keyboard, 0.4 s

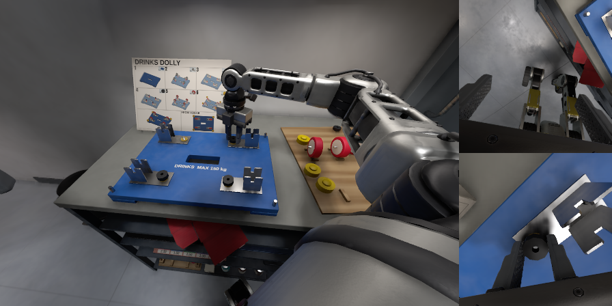R 15 336 456, 0 100 0, 82 0 -57, 31. L -327 148 80, 0 100 0, 83 0 56, 110. Base. Head -34 42. Camera 1257, 0 67 74, 100 0 0

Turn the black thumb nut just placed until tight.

R> e23 x30
